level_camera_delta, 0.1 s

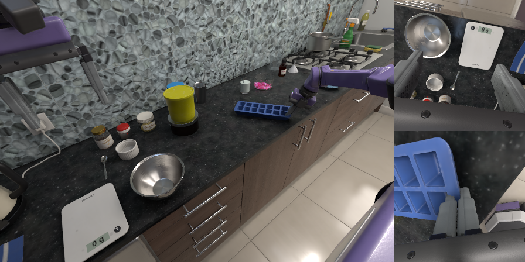R 389 517 735, -33 93 14, 86 35 -38, 6. L -227 129 264, 0 100 0, -82 0 -57, 94. Camera 542, -7 61 79, 99 11 0

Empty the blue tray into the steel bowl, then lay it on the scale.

R500500500500500500499 L500500500
